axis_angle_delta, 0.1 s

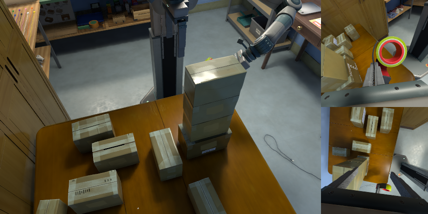R 595 -148 566, 1 0 -100, -100 -5 -1, 122. L 496 121 236, -12 -70 -70, -91 37 -21, 3. Base. Camera 1307 -359 1085, -63 12 -77, 24 97 -4

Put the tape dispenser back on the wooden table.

right position: -2.4 -2.0 -2.7; rotation: 0.08 1.00 -0.03 0.6
left position: 0.7 -4.4 -4.5; rotation: 0.97 0.03 0.24 13.9; gripper: 0.0
base: 0.0 0.0 0.0
